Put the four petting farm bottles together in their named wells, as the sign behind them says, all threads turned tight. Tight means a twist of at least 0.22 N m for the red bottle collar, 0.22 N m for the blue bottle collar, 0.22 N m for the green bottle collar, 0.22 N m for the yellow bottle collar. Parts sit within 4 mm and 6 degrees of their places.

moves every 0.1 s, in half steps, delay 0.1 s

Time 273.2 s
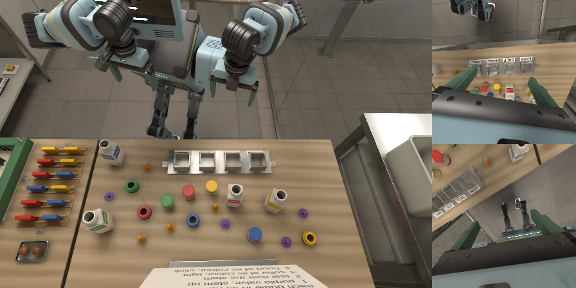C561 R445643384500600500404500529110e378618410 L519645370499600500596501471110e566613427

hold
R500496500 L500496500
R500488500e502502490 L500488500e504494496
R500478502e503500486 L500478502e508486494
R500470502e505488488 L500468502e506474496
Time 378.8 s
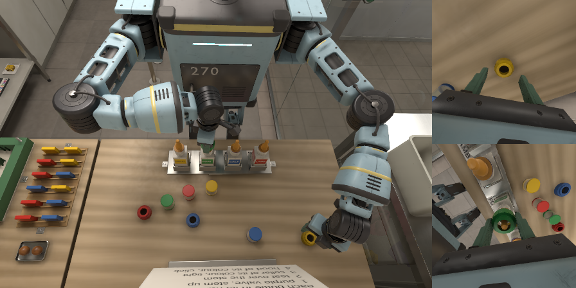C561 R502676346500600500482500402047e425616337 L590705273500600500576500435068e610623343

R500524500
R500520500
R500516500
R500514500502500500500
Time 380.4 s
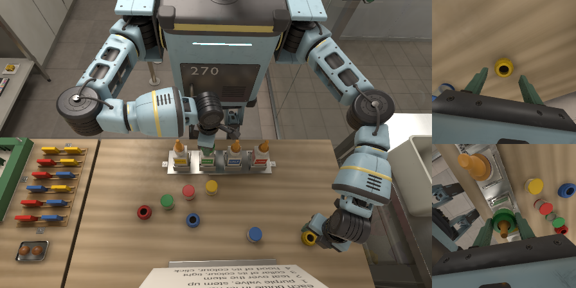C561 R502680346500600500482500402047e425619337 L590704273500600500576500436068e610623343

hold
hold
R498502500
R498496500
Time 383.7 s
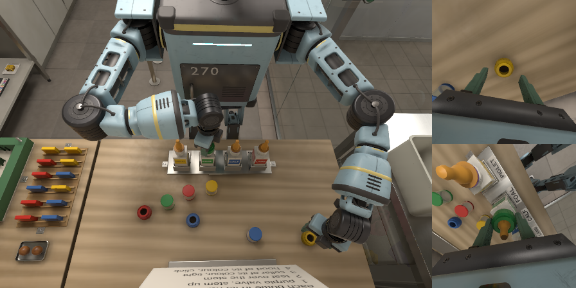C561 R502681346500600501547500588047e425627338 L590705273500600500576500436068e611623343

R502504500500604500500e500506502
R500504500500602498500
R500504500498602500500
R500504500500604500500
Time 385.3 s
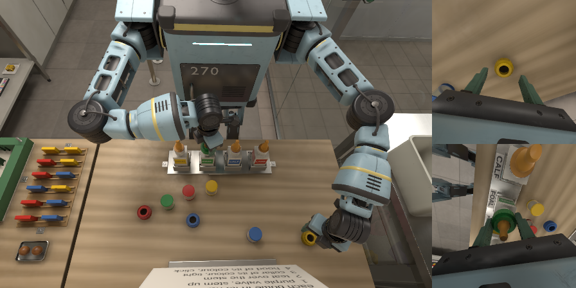C561 R502682346500600500547500412047e425633339 L590705273500600500576500436068e610623343

hold
hold
R502500500498496500500
R502500500500476500500
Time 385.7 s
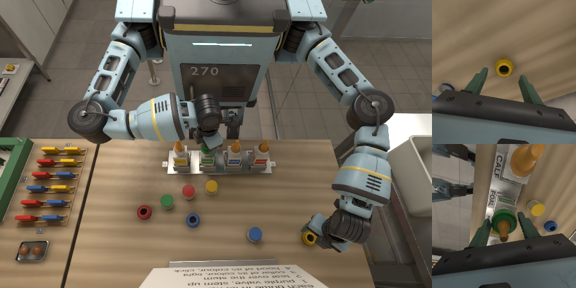C561 R502682346500600500547500412058e424633339 L590705273500600500576500436068e610623343

R500500502500452500500
R498500500500426500500
R500500500500406502500
R500500500500396502500
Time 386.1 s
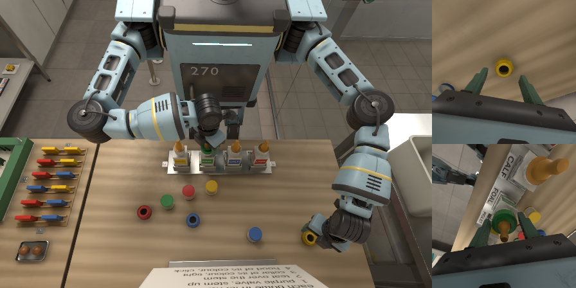C561 R502682346500600500574500433058e424632339 L590705273500600500576500436068e610623343

R502500500500396500500
R500500500500394500500
R500500500500396500500e498484498
R500500500500396500500
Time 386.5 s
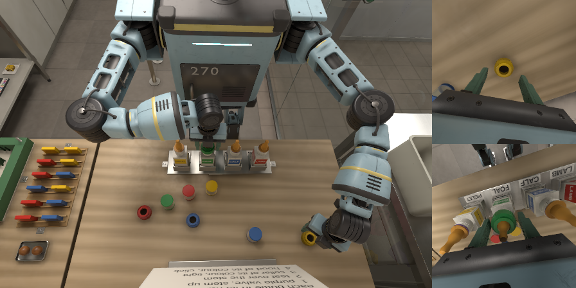C561 R502682346500600500600500507058e425630338 L590705273500600500576500436068e610623343

R500500500500394500500
R500500500500394500500
R500500500500394500500
R500500500500394502500
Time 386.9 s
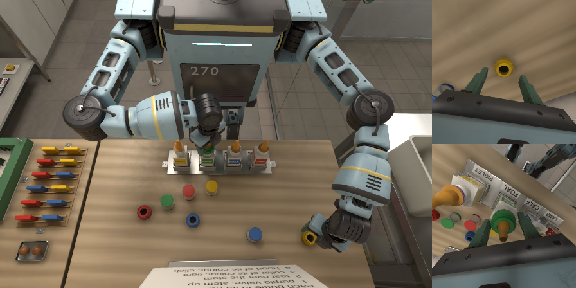C561 R502682346500600500565500576058e424627338 L590705273500600500576500436068e610623343

R500500500500396502500
R500500500502396500500
R500500500502396500500
R500500500500394500500e500486498
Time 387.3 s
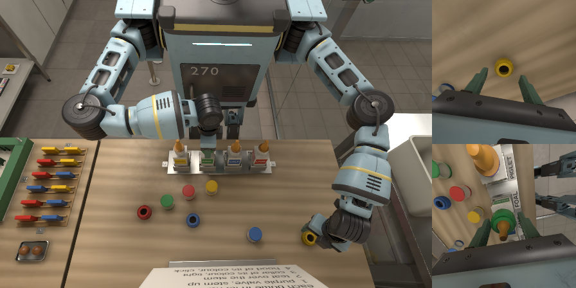C561 R502682346500600500490500600058e425626338 L590705273500600500576500436068e610623343

R500500500500394500500
R500500500500394500500
R500500500500394500500
R500500500500394500500
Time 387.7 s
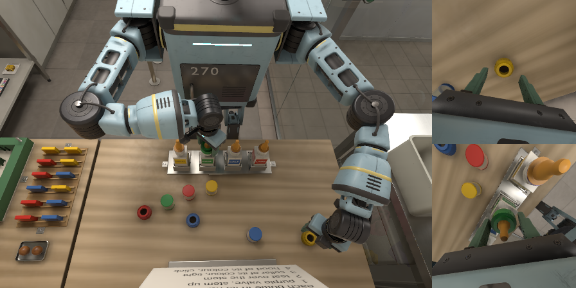C561 R502682346500600500422500562058e425623337 L590705273500600500576500436068e611623343

R500500500500394500500
R500500500500396502500
R500500500500394502500
R500500500500394500500e502488500
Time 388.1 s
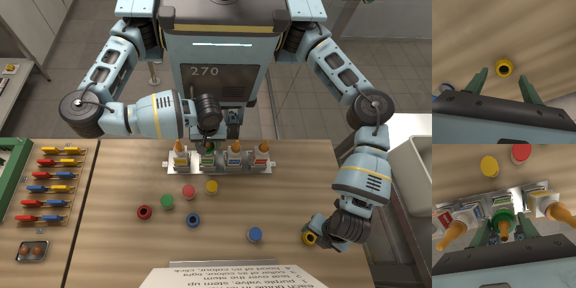C561 R502682346500600500401500487058e425622337 L590705273500600500576500436068e611623343

R500500500500396500500
R500500500500412500500
R500502500500430500500
R500500500500452500500
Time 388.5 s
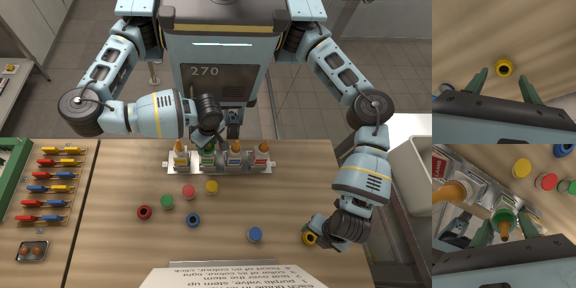C561 R502682346500600500436500423058e425620337 L590705273500600500576500436068e610623343

R500500500500470500500
R500500500500486500500
hold
hold
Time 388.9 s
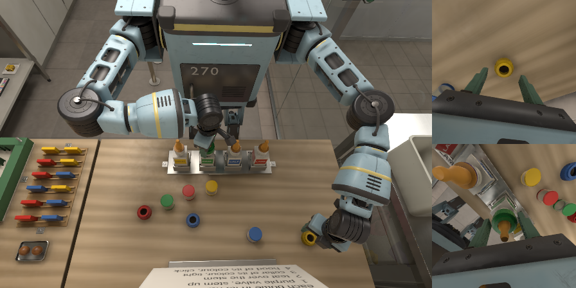C561 R502682346500600500458500409058e425620337 L590705273500600500576500436068e610623343

R500500500500500500481
hold
hold
hold
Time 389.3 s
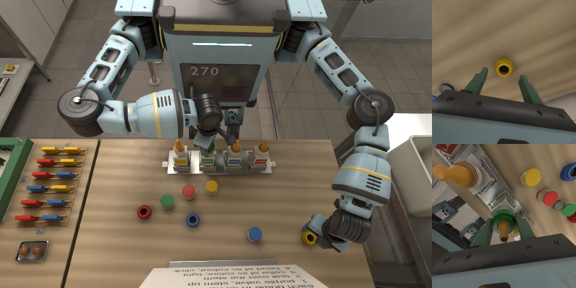C561 R502682346500600500458500409047e425620337 L590705273500600500576500436068e610623343

R500500500500504500500
R500500500500524500500
R500500500500548500490
R500500500500574500500
R500500500500594500500
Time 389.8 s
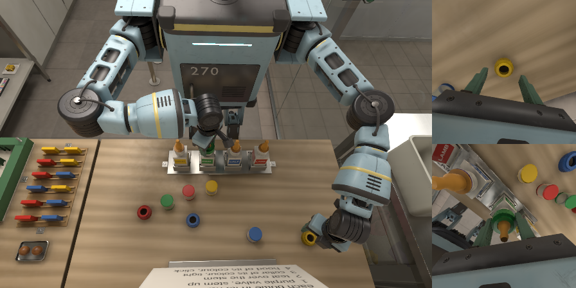C561 R502682346500600500442500418047e425621337 L590705273500600500576500436068e610623343

R500500500500604500500e500502500
R500500500500606500500
R500500502500606500500
R500500502500606500500
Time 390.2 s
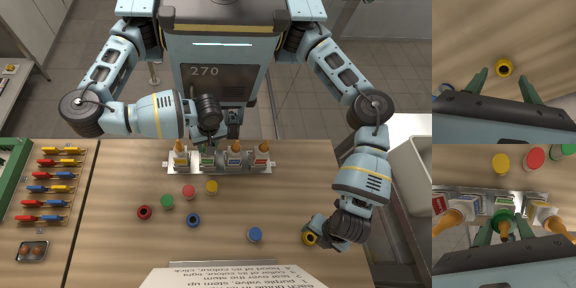C561 R502682346500600500402500480047e425622337 L590705273500600500576500436068e610623343

R500500500500606500500e498504500
R500502500502606500500
R498502500500608498500
R498500502500608500500
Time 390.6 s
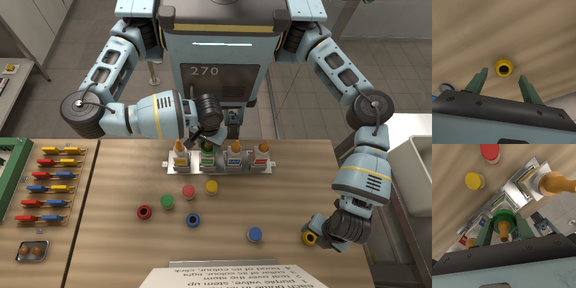C561 R502682346500600500418500557047e425623338 L590705273500600500576500436068e610623343

R500500502500606500500e500504500
R500502500500606500500
R500500500500606500500
R500500500502606500500
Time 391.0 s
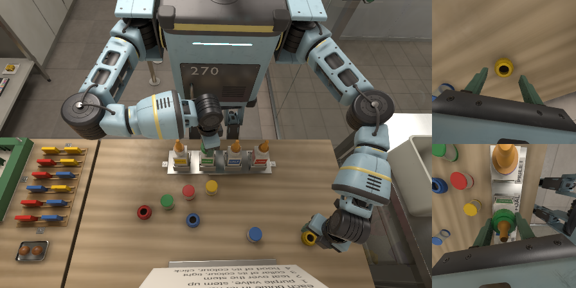C561 R502682346500600500484500599047e425625338 L590705273500600500576500436068e610623343

R500502500500606500500
R500500502500606500500e498506500
R500500502500608500500
R500502502500608500500
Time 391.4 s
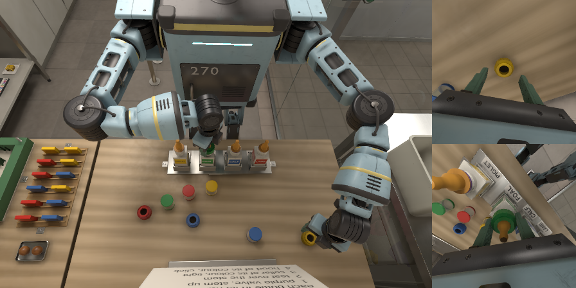C561 R502682346500600500560500580047e425627338 L590705273500600500576500435068e610623343

R500502500500606500500
R500502500500604498500
R500502500500606498500e498508500
R500502502500606500500
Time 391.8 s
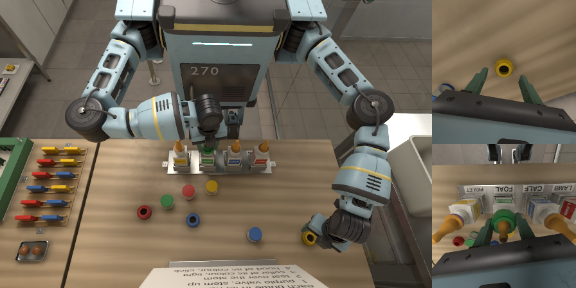C561 R502683346500600500599500512047e425630338 L590705273500600500576500436068e610623343

R500502502500606500500
R500502500500604500500
R500502500502588500500
R500502500500570500500
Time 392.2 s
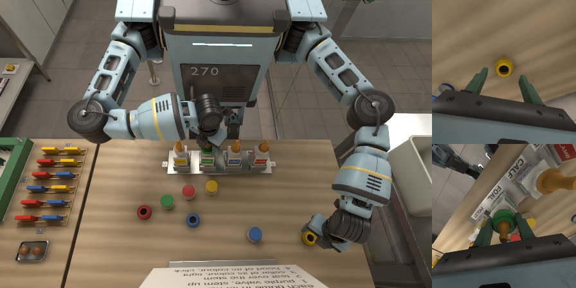C561 R502683346500600499578500437047e425632339 L590705273500600500576500436068e611623343

R500500502500548500500
R500500502500530500500e498498502
R500500500500514500500
hold
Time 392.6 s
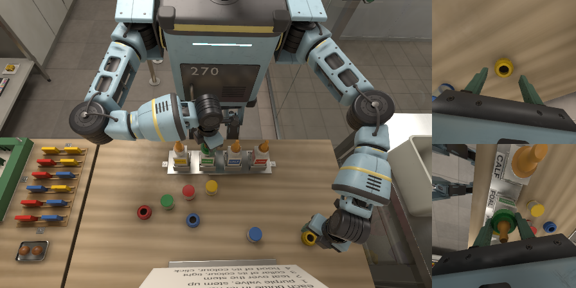C561 R502683346500600499547500412047e425634339 L590705273500600500576500436068e610623343

hold
hold
R500500500500500500511
hold
